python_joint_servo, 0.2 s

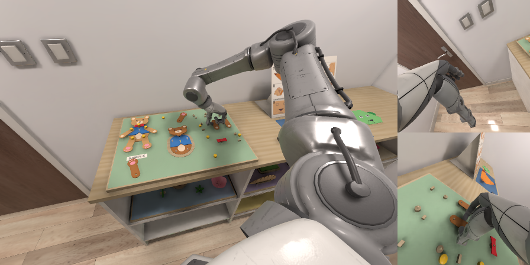R joints 95 72 -113 91 -93 93 -33, 549 -451 30, 0 0 -100, -40 -92 0, 8, tips 17 33 122, 19 68 123, 7 47 81, -11 43 71. L joints 59 78 -14 122 81 -103 51, 564 368 335, 0 0 -100, -100 0 0, 104, tips 9 10 133, 25 -112 135, 6 -113 135, -11 -113 131. Torso joints 594. Base. Head -35 42. Camera 123 -48 499, 61 -43 -67, -57 -82 0
right.servo_j([1.661, 1.253, -1.965, 1.587, -1.623, 1.619, -0.571])
right.gripper.move(0.008)
right.move_thumb(0.017, 0.033, 0.122)
right.move_index(0.019, 0.068, 0.123)
right.move_middle(0.007, 0.047, 0.081)
right.move_ring(-0.011, 0.043, 0.071)
left.servo_j([1.022, 1.357, -0.237, 2.128, 1.420, -1.796, 0.887])
left.gripper.move(0.104)
left.move_thumb(0.009, 0.010, 0.133)
left.move_index(0.025, -0.112, 0.135)
left.move_middle(0.006, -0.113, 0.135)
left.move_ring(-0.011, -0.113, 0.131)
torso.move(0.594)
base.move(0.000, 0.000, 0.000)
head.move(-0.612, 0.733)

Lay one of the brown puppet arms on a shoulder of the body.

right.gripper.move(0.002)
right.move_thumb(0.018, 0.037, 0.122)
right.move_index(0.019, 0.063, 0.123)
right.move_middle(0.007, 0.047, 0.080)
right.move_ring(-0.011, 0.043, 0.072)
